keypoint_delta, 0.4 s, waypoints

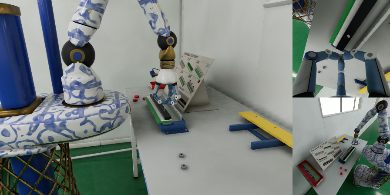R 78 290 809, 0 100 -1, 99 0 16, 12, tips 0 -14 132, 12 6 132, -12 7 132. Base. Camera 406, -1 30 95, 100 4 0

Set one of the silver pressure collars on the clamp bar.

R472500664511500504487500500t500505497i491497494m509496494
